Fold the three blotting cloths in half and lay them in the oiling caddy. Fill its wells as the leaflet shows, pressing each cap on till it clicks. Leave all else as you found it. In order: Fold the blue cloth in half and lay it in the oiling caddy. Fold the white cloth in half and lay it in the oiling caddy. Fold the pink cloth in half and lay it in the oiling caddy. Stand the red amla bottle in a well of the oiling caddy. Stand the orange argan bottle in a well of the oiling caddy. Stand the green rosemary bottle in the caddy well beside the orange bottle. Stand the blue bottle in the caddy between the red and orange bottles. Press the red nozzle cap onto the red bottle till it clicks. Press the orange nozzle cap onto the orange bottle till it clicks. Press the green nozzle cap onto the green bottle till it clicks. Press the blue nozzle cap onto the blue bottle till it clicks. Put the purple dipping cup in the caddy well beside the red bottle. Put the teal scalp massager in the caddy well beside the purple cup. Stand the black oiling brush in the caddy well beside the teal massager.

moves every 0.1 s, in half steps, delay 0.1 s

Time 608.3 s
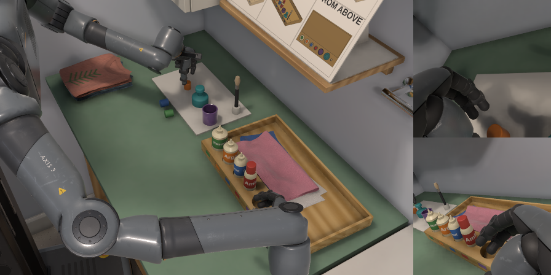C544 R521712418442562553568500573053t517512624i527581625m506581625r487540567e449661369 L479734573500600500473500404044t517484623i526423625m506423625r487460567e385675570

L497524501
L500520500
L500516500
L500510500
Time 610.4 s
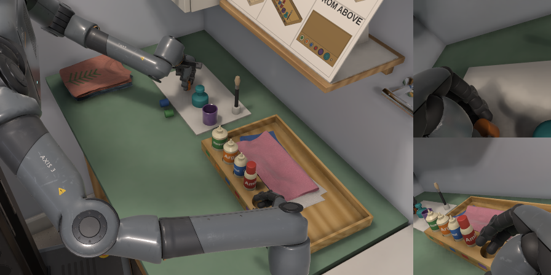C544 R521712418442562553568500573053t517512624i527581625m506581625r487540567e449661369 L479741573500600500473500404017t517473623i525440624m506439624r487460566e385677568

Lr500500497
Li499514495m500512495r500500497
Lr500500497
Lr500500497
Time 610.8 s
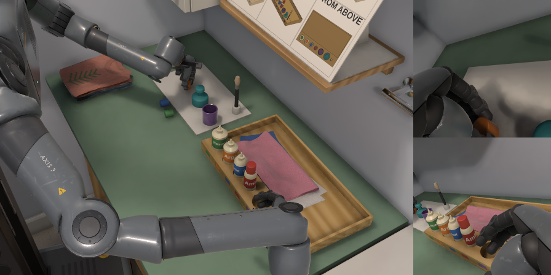C544 R521712418442562553568500573053t517512624i527581625m506581625r487540567e449661369 L479742573500600500473500404015t517471623i525440625m506439624r487460562e385677568

hold
L500494500r500500497e500494506
L498482499e498492510
L496470498e496492509
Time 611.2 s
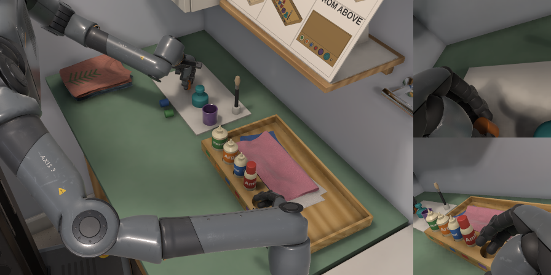C544 R521712418442562553568500573053t517512624i527581625m506581625r487540567e449661369 L479741573500600500473500404015t517471623i525440625m506440624r487459559e385676568

L494460498r500499498e494492510
L490456487500504500500e487490512
L484458470500512500500
L479460452500518500500r500498499
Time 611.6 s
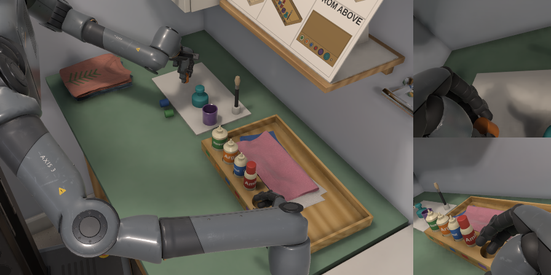C544 R521712418442562553568500573053t517512624i527581625m506581625r487540567e449661369 L478732570500600500471500404015t517471623i525440625m506440624r487459557e383674571

L475464435500518500500
L478468426499518502500
L486472423499520502500
L497474429499520502500e509502499
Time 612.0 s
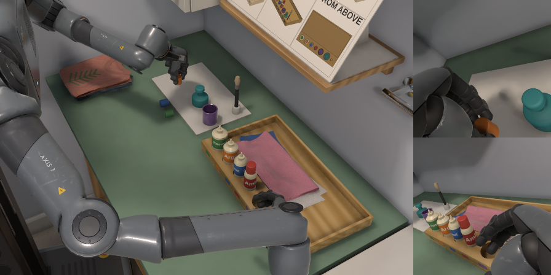C544 R521712418442562553568500573053t517512624i527581625m506581625r487540567e449661369 L473724556500600500457500410014t517471623i525440625m506440624r486457556e379674571

L505474435499522502500e517498501
L513474438497524501500e523500497
L518474436498524499500
L522472431498526499500
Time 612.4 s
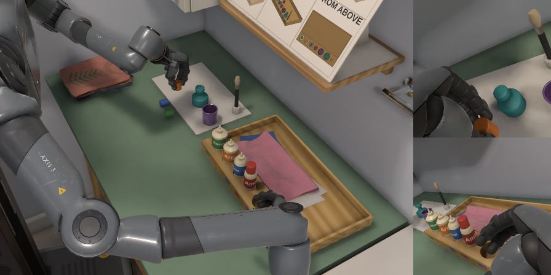C544 R521712418442562553568500573053t517512624i527581625m506581625r487540567e449661369 L474718541500600499442499418014t517471623i525440625m506440624r486457556e382674571

L525474430499526502500
L529476430499524502500
L531478430498524499500e547500485
L533482431498526499500
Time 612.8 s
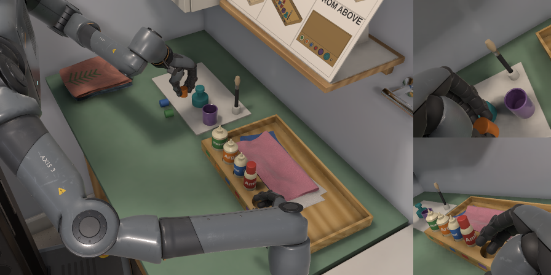C544 R521712418442562553568500573053t517512624i527581625m506581625r487540567e449661369 L480712526499600499428499431014t517471623i525440625m506440624r486457556e391676567

L535486432498526499500
L536490435498524499500
L537494437498524499500
L541498437500524500500e549492475
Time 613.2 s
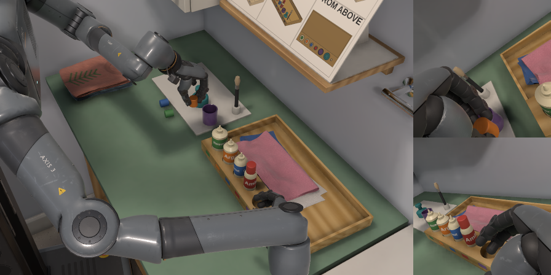C544 R521712418442562553568500573053t517512624i527581625m506581625r487540567e449661369 L487709511499600499416499446014t517471623i525440625m506440624r486457556e401676562

L545498438500522500500e550490473
L547500439498520499500e548492468
L549500440498520499500e546492467
L549500440498522499500e546488467
